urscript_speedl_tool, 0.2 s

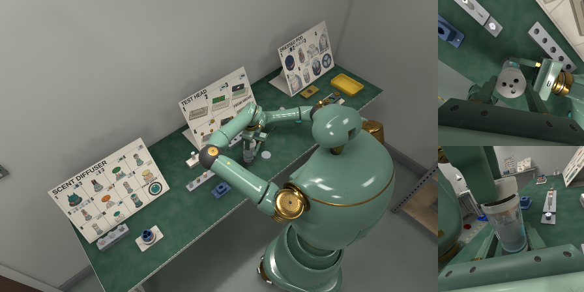R 84 1182 850, -36 23 -90, -93 2 38, 53. L 87 1092 847, 0 100 1, 40 -1 92, 59. Base. Camera 2090, -4 79 61, 100 6 0

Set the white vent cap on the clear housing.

speedl(in_tool([0.000, 0.000, 0.000, 0.00, 0.00, 0.00]), a=5) # right
rq_move(163) # right
speedl(in_tool([0.010, 0.002, 0.019, 0.05, 0.01, -0.02]), a=5) # left
rq_move(146) # left
set_base([0.000, 0.000, 0.00])
